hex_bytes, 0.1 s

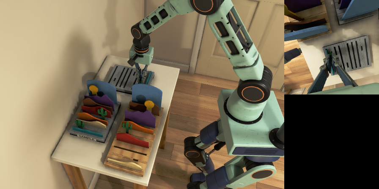R 0 928 905, -1 100 0, -96 -1 28, 5. Base. Camera 1823, 0 76 65, 100 0 0

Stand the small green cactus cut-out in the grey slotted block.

7FE7F9827800800800FFF800800800
